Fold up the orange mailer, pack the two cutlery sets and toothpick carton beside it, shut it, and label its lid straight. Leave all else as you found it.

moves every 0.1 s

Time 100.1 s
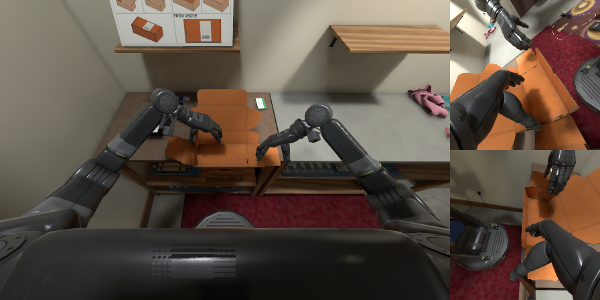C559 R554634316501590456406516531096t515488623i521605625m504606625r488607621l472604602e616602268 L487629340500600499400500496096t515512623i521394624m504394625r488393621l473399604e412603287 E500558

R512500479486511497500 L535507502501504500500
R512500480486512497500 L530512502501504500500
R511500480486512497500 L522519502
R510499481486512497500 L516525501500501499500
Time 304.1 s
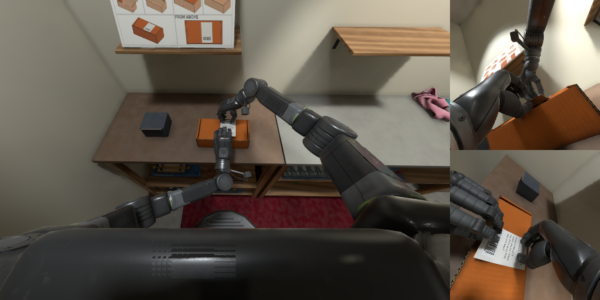C559 R509641376499600501403499525022t515527624i521565626m504563625r488564622l472566610e576585309 L509638354504534594499594466018t515471625i521437625m504438625r488437622l472435609e437625268 E500558

Rt501513497i499493498m500498499 L499498491t500501500e495500498
Rt501515496i499492498m500497499 L499495483t500502500i500498500m500498500r500498500l500498500
Rt501509498 L500492477
Rt500503499 L500487469t500504500i500496500m500496500r500496500l500496500
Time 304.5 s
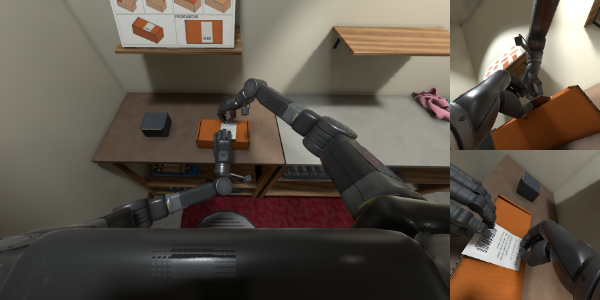C559 R509641376500600500403500525001t516542621i520555623m504559623r488564622l472566610e576585309 L509637348504535594499594466022t515473625i521436625m504436625r488436622l472433609e435626265 E500558

Rt499489503i501508502m500504502 L499482462
R501500498i501509503m500505503 L493482465498501500500t500505499i500495500m500495500r500495500l500495500e479500483
R501496498t499491503i501510503m500506503 L482486475495504500500t500505499i500496500m500496500r500496500l500496500
R500493498t500494502i500507502 L475491486492506500500t500505499i500496500m500496500r500496500l500496500
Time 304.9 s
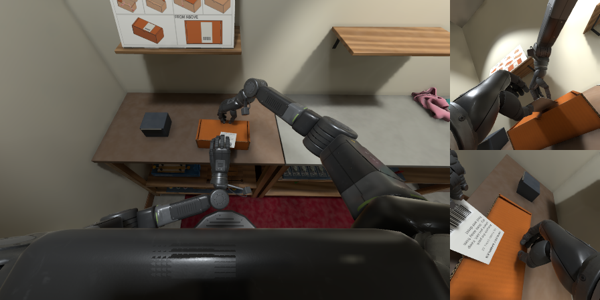C559 R509641376500600500403500525016t515532624i521563626m504563625r488564622l472566610e576585309 L505631335506538592497593462033t515478624i521431625m504430625r488430622l472428609e426626258 E500558

R500490499t500498501e505493502 L472493489491506501500t500506500i500495500m500495500r500495500l500495500
R500490494i500498500m500499500 L478494491493505501500
R500494485i500497499m500498499 L489496495t501503500
R500498479 L498498498t501501500
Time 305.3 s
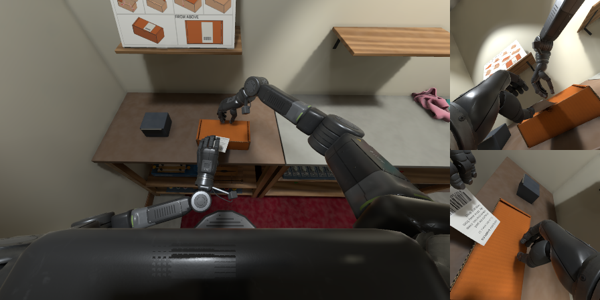C559 R509638373500600500403500525019t515530625i521564626m504564626r488564622l472566610e581583309 L497629332512547588494588454043t515484624i521426625m504426625r488425622l472423609e414621255 E500558

R500499478 L501499499500500500500t501500500
R500503482 Lt500499500
R500512490 Lt500498500
R500514497 Lt500498500
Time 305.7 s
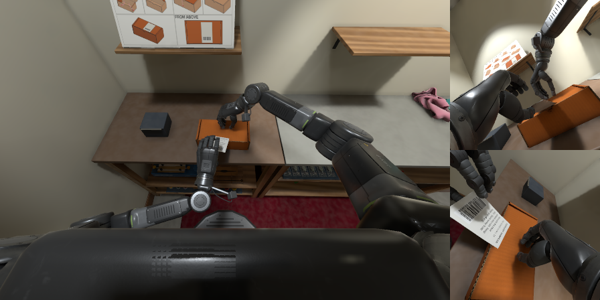C559 R509640366500600500403500525019t515530625i521563625m504563625r488564622l472566610e585586306 L497629332512547588494588454043t515483624i521426625m504426625r488425622l472423609e414621255 E500558

Lt500498501
R500499500 Lt500498501
R500491500t500502499
R500487495 Lt499498500
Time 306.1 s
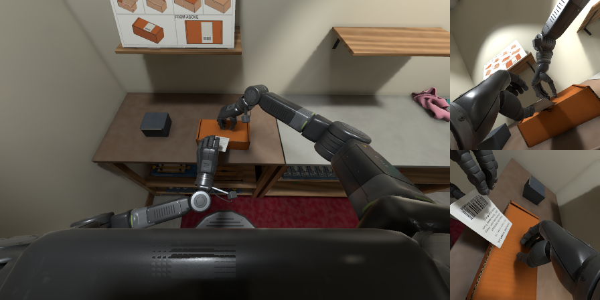C559 R509640366500600500403500525018t515530625i521563625m504563625r488564622l472566610e585586306 L497629332512547588494588454040t516481625i521426625m504426625r488425622l472423609e414621255 E500558

R499489485
R499496476
R500499473t500499500e516501493
R500504479e512501494
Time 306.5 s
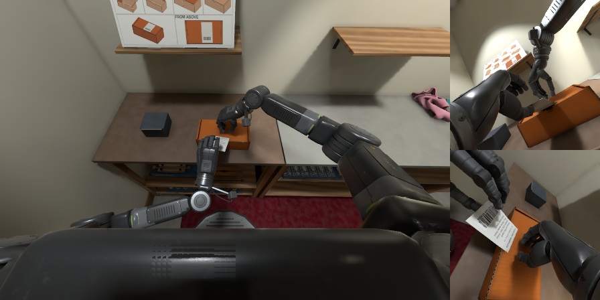C559 R508638358500600500403500525018t515531624i521563625m504563625r488564622l472566610e590586304 L497629332512547588494588454039t515480625i521426625m504426625r488425622l472423609e414621255 E500558

R500512489 Lt500500499
R500514497
hold
R499497500 Lt500501500
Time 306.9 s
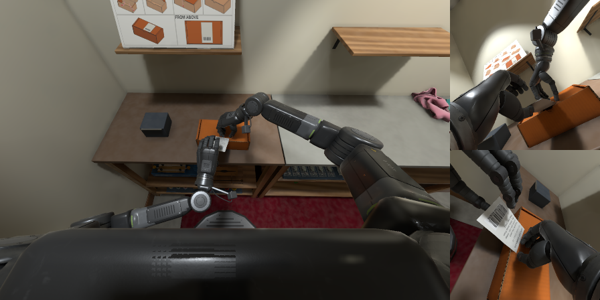C559 R508642356500600500403500525018t515530624i521563625m504563625r488564622l472566610e591588303 L497629332512547588494588454039t515480624i521426625m504426625r488425622l472423609e414621255 E500558

R500489500
R500485500
hold
hold
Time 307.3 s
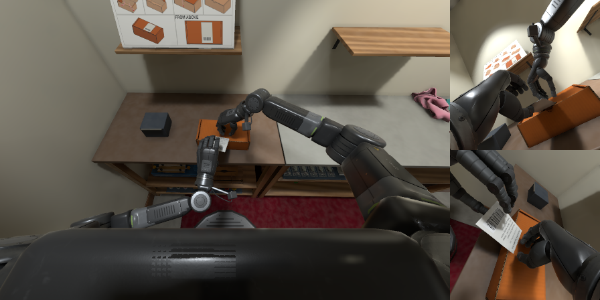C559 R508638356500600500403500525018t515530624i521563625m504563625r488564622l472566610e592586303 L497629332512547588494588454040t515480624i521426625m504426625r488425622l472423609e414621255 E500558

hold
hold
Lt501501501
L501499500
hold
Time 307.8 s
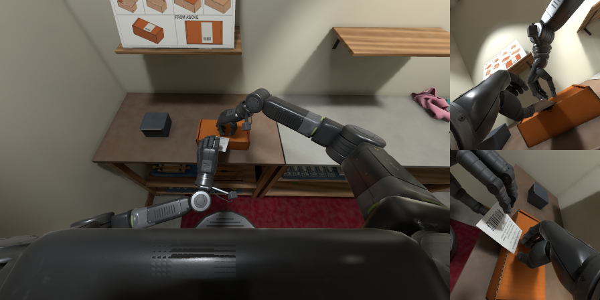C559 R508638356500600500403500525018t515530624i521563625m504563625r488564622l472566610e592586303 L497629332512547588494588454041t515482625i521426625m504426625r488425622l472423609e414622255 E500558

hold
hold
R513486506 Lt500498500i500502500m500501500r500505500l500505500
R527475512 Lt500493499i500503500r500506500l500506500
R540477519 Lt500489498i500505499m500502499
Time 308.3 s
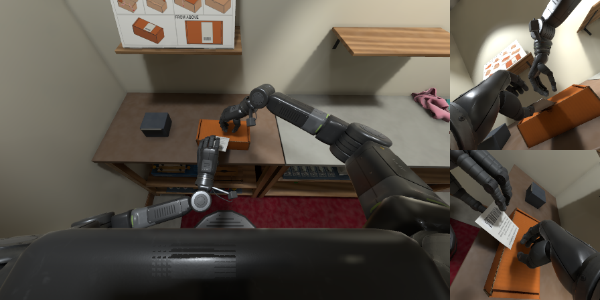C559 R513633358500600500403500525018t515530624i521563625m504563625r488564622l472566610e595584303 L497629332512547588494588454037t516479625i521427625m504426625r488429622l472428609e414622255 E500558

R546488521 Lt500492498i500503499
R550494523 Lt500493498i500503499
R546495521 Lm500501500
R529496513 Lt500495499i500503500m500503500r500502500l500502500
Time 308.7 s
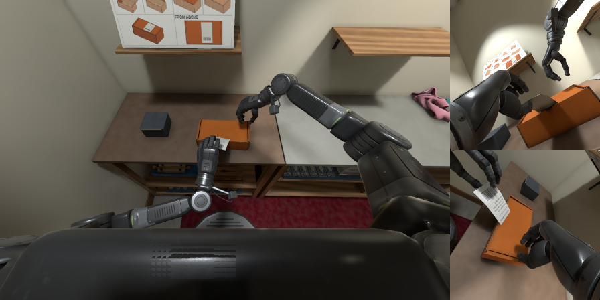C559 R532630367500600500403500525018t515530624i521563625m504563625r488564622l472566610e601581301 L497629332512547588494588454024t516469622i521431624m504428624r488431622l472429609e414622255 E500558

R510498504 Li500503500m500503500
R500499500 Lt500497500i500503500m500503500r500503500l500503500
Lt500501501i500501500r500503500l500503500
Lt500499500i500502500m500502500
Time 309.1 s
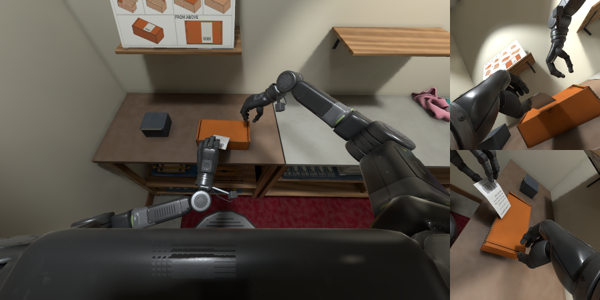C559 R535630368500600500403500525018t515530624i521563625m504563625r488564622l472566610e602580301 L497629332512547588494588454018t516466622i521435624m504431624r488434622l472432609e414622255 E500558

Lt500498500
Lt500496499i500503500m500503500r500502500l500502500
Lt500496499
Li500503500m500503500r500502500l500502500
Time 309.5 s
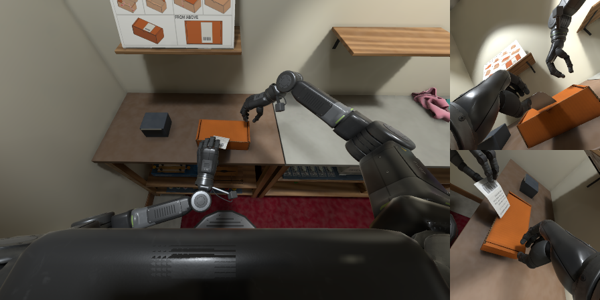C559 R535630368500600500403500525018t515530624i521563625m504563625r488564622l472566610e601580301 L497629332512547588494588454012t516463622i521437624m504434624r488437622l472435609e414622255 E500558

Lt500497500r500502500l500502500
Li500502500m500502500r500502500l500502500
Lt500498500i500502500m500502500r500502500l500502500
Lt500498500i500502500m500502500r500503500l501502500
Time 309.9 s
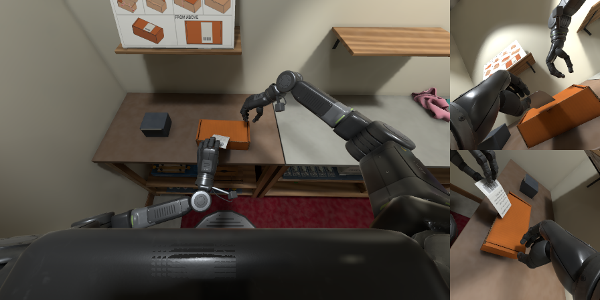C559 R535630368500600500403500525018t515530624i521563625m504563625r488564622l472566610e601580301 L497629332512547588494588454007t516460622i521440624m504437624r488439622l472437609e414622255 E500558

Lt500497500i500502500m500502500l501503500
Li500502500m500502500r499502500
Lt500498499i500503499m500502500r499502500l500502500
Lt500498499m500503500r500502500l500502500
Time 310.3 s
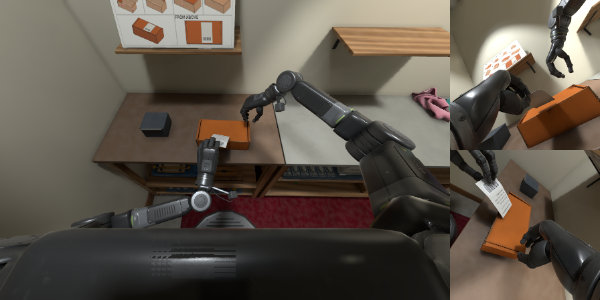C559 R535630368500600500403500525018t515530624i521563625m504563625r488564622l472566610e601580301 L497629332512547588494588454001t516457621i521443624m504439624r487442622l473440609e414622255 E500558

Lr500502500
hold
Lt500498500i500501500l500501500
hold
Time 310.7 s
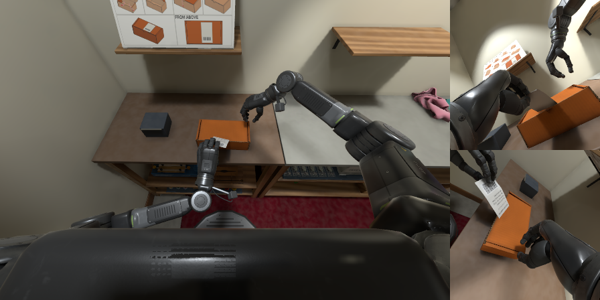C559 R535630368500600500403500525018t515530624i521563625m504563625r488564622l472566610e601580301 L497629332512547588494588454000t516457621i521444624m504441624r487444622l473442609e414622255 E500558

Li500502500r500501500
Li500503500m500501500l500501500
Lt500498499r500501500
Lt500497499m500502499r500501500l500501500
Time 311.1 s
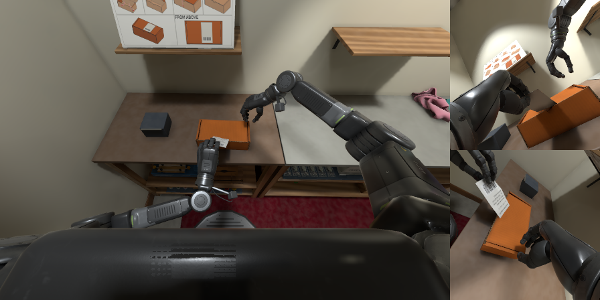C559 R535630368500600500403500525018t515530624i521563625m504563625r488564622l472566610e601580301 L497629332512547588494588454000t516456622i521444625m504442625r487445622l473443609e414622255 E500558

L501495502t500496499i499503499r500502500l500501500
L503487508m500502500
L508485518501498500500m500501500
L513490528504495500500l500501500
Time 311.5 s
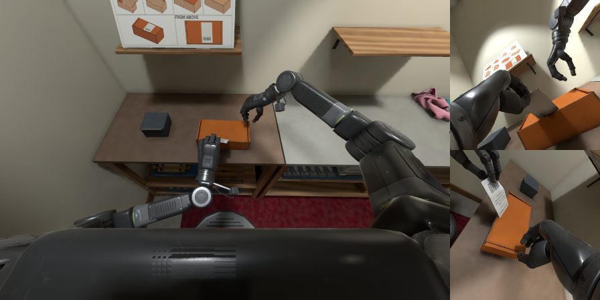C559 R535630368500600500403500525018t515530624i521563625m504563625r488564622l472566610e602580301 L499625336511546588494589454000t516456622i520444625m504442625r487447622l473444609e416622257 E500558

L518496536507492499500i500504499m500502500
L521499541508490499500e545507526
L520504538507491500500t501496499e544503526
L515509530506493500500t501495498i500504498r500501500l500501500
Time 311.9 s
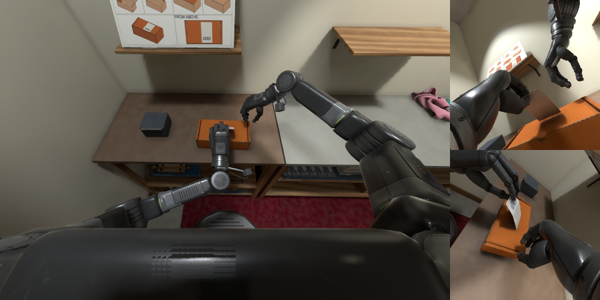C559 R535630368500600500403500525018t515530624i521563625m504563625r488564622l472566610e601580301 L506625352500537593500593463000t516456622i521445625m504443625r487447622l473445609e433624267 E500558

L509514517504495500500
L503517501
L499518491i500505499
L498518488t500495499
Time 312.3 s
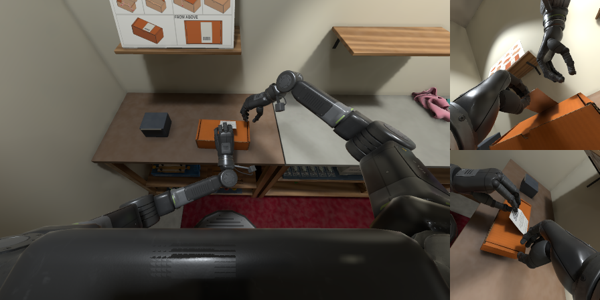C559 R535630368500600500403500525018t515530624i521563625m504563625r488564622l472566610e601580301 L508632355496534594501594466000t516456622i521445625m504443625r487448622l473446609e440625268 E500558

L498513490
L500506495m500502499
Lt500494498r500501500l500501500
Lm500503499
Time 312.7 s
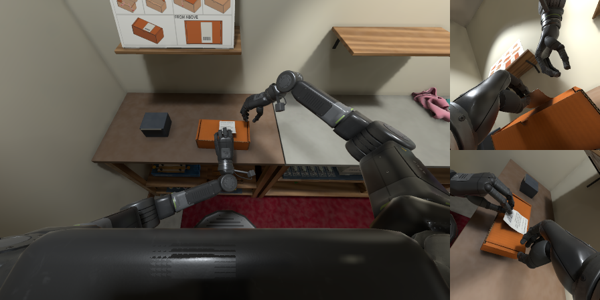C559 R535630368500600500403500525018t515530624i521563625m504563625r488564622l472566610e601580301 L508636352496534594501594466000t516456622i521445625m504443625r487448622l472446609e440626266 E500558

L499498499i499505498
R496499500
R478502503e486498509 L499501499500501500500t501493498i500506498
R459504507 L500503499
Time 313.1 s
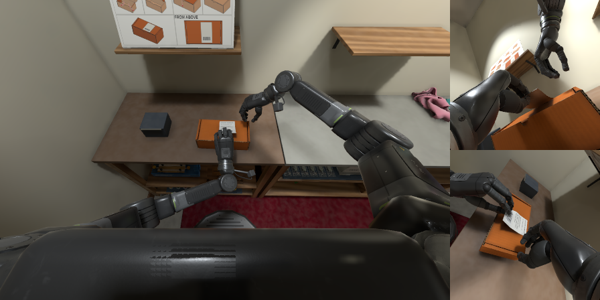C559 R532630369500600500403500525018t515530624i521563625m504563625r488564622l472566610e599580302 L508636353496534594501594466000t516456623i521445625m504444625r487449622l472447609e440626266 E500558

R448506510 L500504499500501500500r500501500
R449508510 L500504499l500501500
R459514506 L500504499
R472519503 L500503499
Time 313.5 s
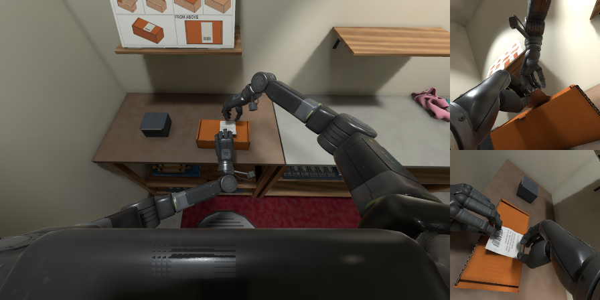C559 R513634373500600499403500525018t515530624i521563625m504563625r488564622l472566610e583582308 L509638352497534594501594466000t516456623i521445625m504443625r487449622l472447609e441626266 E500558

R486518500 L500502499
R496513500
R500510499 L500499499
R500509499
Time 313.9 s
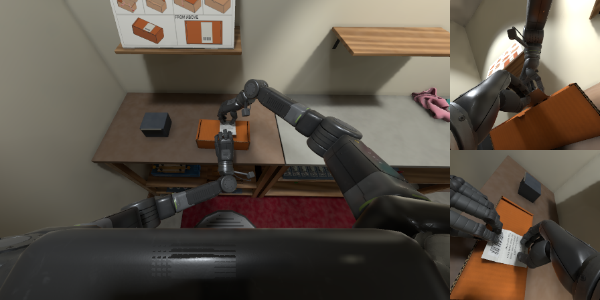C559 R509641373500600500403500525018t515530624i521563625m504563625r488564622l472566610e579585308 L509639352497534594501594466000t516456623i521445625m504443625r487449622l472448609e441626266 E500558

R500506499
R501504499
R501495499
R501487498t499501501m500501501
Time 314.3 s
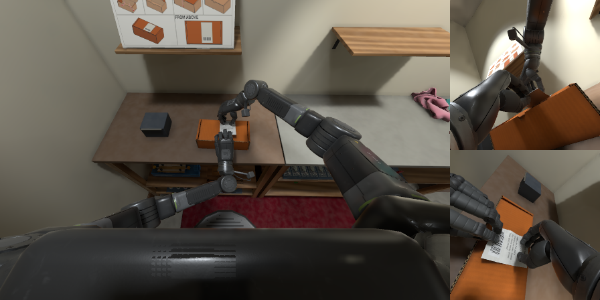C559 R509641373500600500403500525018t515530624i521563625m504563625r488564622l472566610e579585309 L509639353497534594501594466000t516456623i521445625m504444625r487449622l472448609e441626266 E500558

R500484495
R500489489t500501500e512495500
R499497482
R499502480 Lt500492497i499507498m500502500
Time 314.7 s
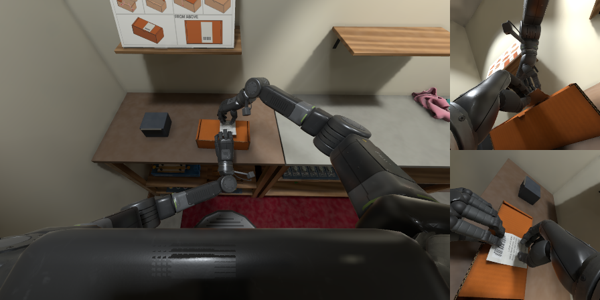C559 R509637369500600500403500525018t515531624i521563625m504564626r488564622l472566610e583583308 L509638352497534594501594466000t516456623i521445625m504444625r487449622l472448609e441626266 E500558

R499507486
R500510495
R499511499
R499511499
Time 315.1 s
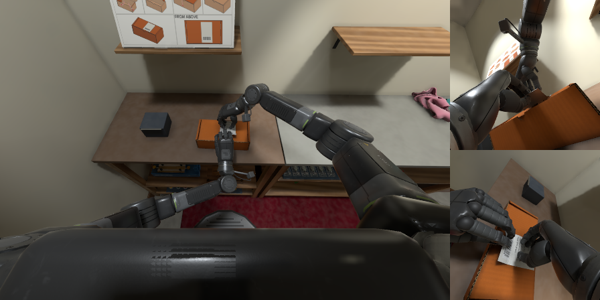C559 R509640366500600500403500525018t515531624i521563625m504564626r488564622l472566610e585585306 L509639352497534594501594466000t516456623i521445625m504443626r487449622l472448609e441626266 E500558

R499508499t500499500 Lt501491497r501503499l500501500
hold
R501507499
Rt500501500i500502501
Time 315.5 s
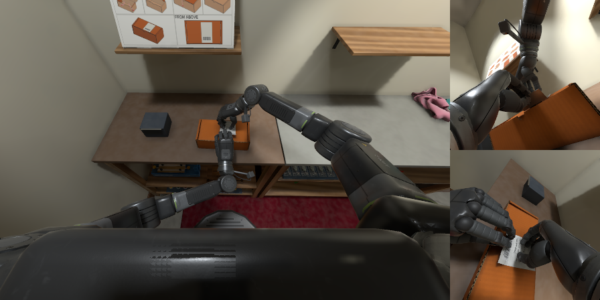C559 R508641367500600500403499525018t515529624i521562625m504563625r488564622l472566610e584586307 L509639353497534594501594466000t516457624i521446625m504444626r487448623l472448609e441626266 E500558

hold
Rt499501500
Ri500503501 Lt501489495
Lt500494498i500503499m500501500r500502499
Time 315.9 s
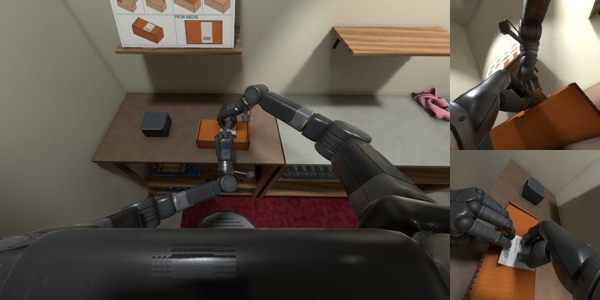C559 R508641367499600500403499525018t515530624i521562625m504563625r488564622l472566610e584586307 L509639353497534594501594466000t516457624i521446625m504444626r487448623l472449609e441626266 E500558

Lt500500501i500499500m500499500r500500501
Rt499502500 Lt500501500r500499500l500499500
Ri500504501 Lt500502500i500498500m500498500r500498499l500498500
Lt500502499i500498500m500497500r500497500l500497500
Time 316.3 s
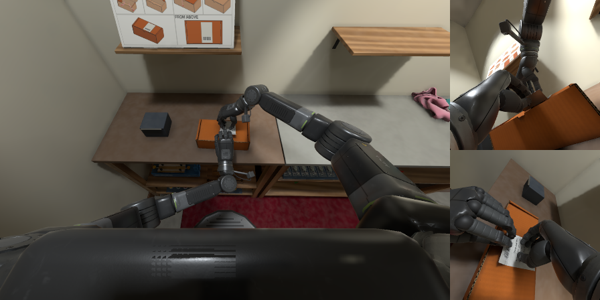C559 R509641367499600500403499525018t515530624i521563625m504563625r488564622l472566610e584586307 L509638353497534594501594466002t516460624i521445625m504443626r487446623l472448609e441626267 E500558

Lt500501499i500497500m500497500r500497500l500496500
Lt500507499i500493500m500494499r501490499l500490500
Lt500508499i500494500m500496499r501492499
Rm499500500 Lt500508500r500495499l500493500
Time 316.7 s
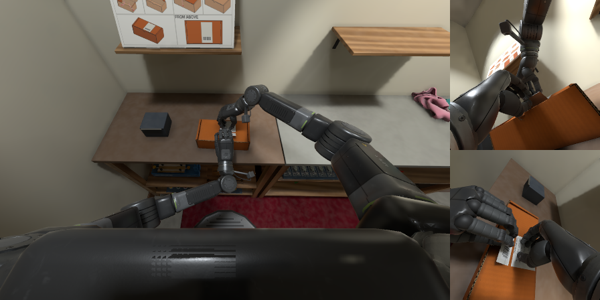C559 R509641367500600500403500525019t515530625i521564626m504563625r488564622l472566610e584586307 L509638353497534594501594466015t515468624i521438625m504437625r488437622l472438609e441626266 E500558

Lt500505500i500499500l500496500
Ri500501500
hold
Lt500503501m500501500
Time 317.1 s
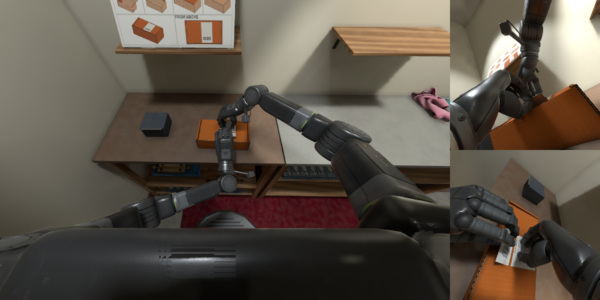C559 R509641367500600500403500525018t515530625i521564626m503563625r488564622l472566610e584586307 L509638353497534594501594466017t515469623i521437625m504437625r487437622l472435609e441626267 E500558

Rm501500500
Ri500500501
Ri500499500 Lt500503501
L499500502
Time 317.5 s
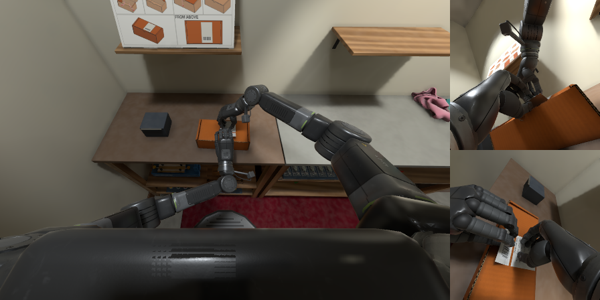C559 R509641367500600500403499525018t515530625i521564626m504563625r488564622l472566610e584586307 L509638353497534594501594466017t515470624i521437625m504437625r487437622l472434609e441626266 E500558

L500499503t500503501
L499499504
L499499505
L499499504
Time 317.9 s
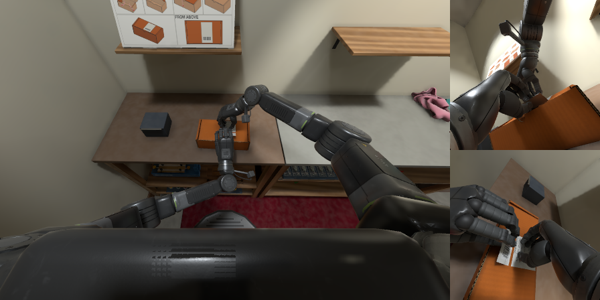C559 R509641367500600500403500525018t515531624i521564626m504563625r488564622l472566610e584586307 L509638353497534594501594466017t515469624i521437625m504438625r487437622l472434609e441626267 E500558

Ri500499500 Lt500503501
Rt499500500 Lt500500501
hold
hold
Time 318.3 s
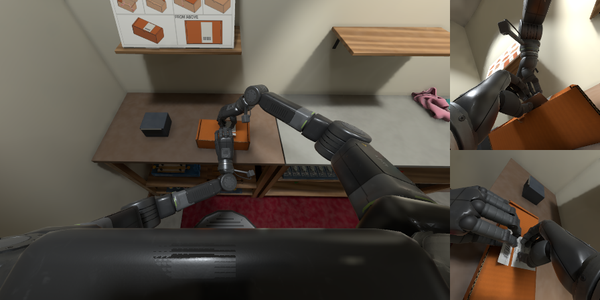C559 R509641367500600500403500525018t515531624i521564626m504563625r488564622l472566610e584586307 L509638354497534594501594466019t515471625i521437625m504438625r487437622l472434609e441626267 E500558

Lt500498499
Ri500499499
Rt500500499
hold
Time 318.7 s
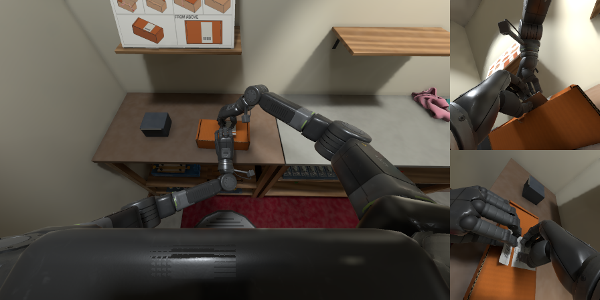C559 R509641367500600500403500525017t515530624i521563625m504563625r488564622l472566610e584586307 L509638354497534594501594466017t515469624i521437625m504438625r487437622l472434609e441626267 E500558

Ri500500501 L500499499
L500499497
L499500494e497500500
Rt500501501i500502500m499501501 L499500493
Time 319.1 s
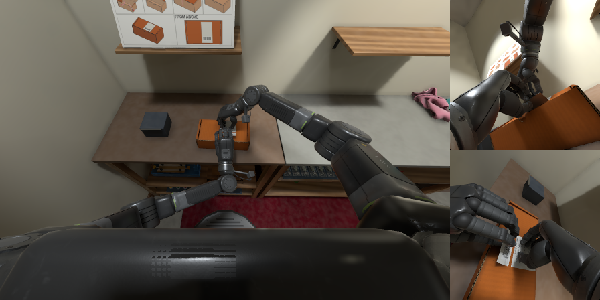C559 R508641367499600500403499525017t515530624i521562625m504563625r488564622l472566610e584586306 L509638352497534594501594466017t515469624i521437625m504438625r487437622l472434609e441626267 E500558

L499500494
L500500494
Rm500501501 L500500494
L499499494
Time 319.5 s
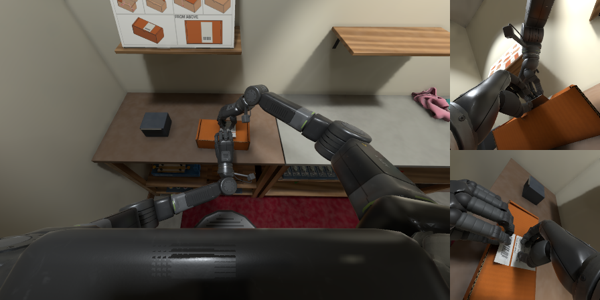C559 R509641367500600500403500525017t515531624i521564625m504563625r488564622l472566610e584586307 L509637350497534594501594466017t515469624i521437625m504438625r487437622l472434609e440626266 E500558

L499499494
Rt500499500 L499500494
Rm500502501 L500500495
L500499497
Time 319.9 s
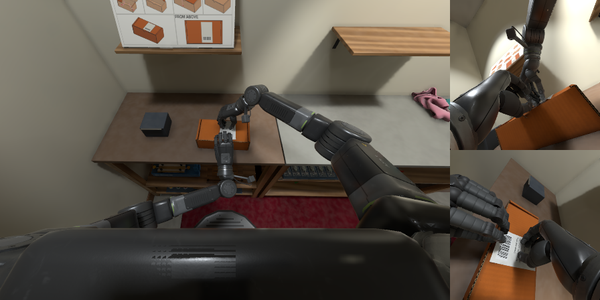C559 R509641367500600500403500525017t515531624i521564625m504563625r488564622l472566610e584586307 L509638348497534594501594466017t515469624i521437625m504438625r487437622l472434609e439627264 E500558

L500499499
Rt500499501
Rm501502502
Rt500498501
